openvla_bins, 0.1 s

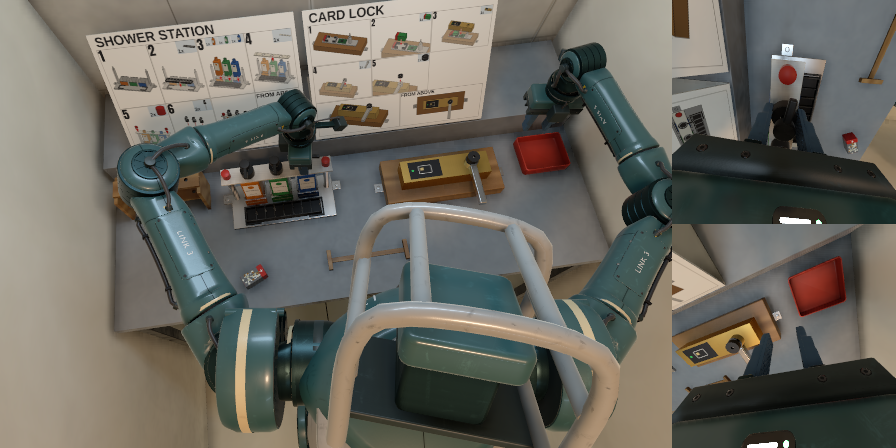R 455 -226 1041, 0 34 94, 100 -1 0, 34. L -74 -141 1054, 1 34 94, 1 94 -34, 31. Base. Camera 1089, 0 -35 -94

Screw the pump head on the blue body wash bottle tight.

128 128 128 128 128 128 79 128 128 128 128 141 164 35 128 128 128
